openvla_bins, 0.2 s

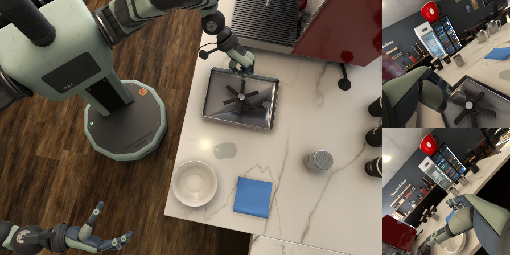R -182 222 648, 74 -66 10, 66 75 3, 81, tips 13 -10 103, 18 89 104, 3 90 105, -11 90 102. L 165 -158 884, 13 62 78, -89 -28 37, 0, tips 18 -37 67, 15 -41 105, 5 -37 62, -8 -34 56. Camera 978, 0 -22 -98

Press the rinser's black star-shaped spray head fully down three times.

128 128 128 128 128 128 255 128 128 128 128 128 128 128 128 128 128 128 128 131 135 143 110 124 108 0 128 128 128 128 128 128 128 128 128 128 128 128
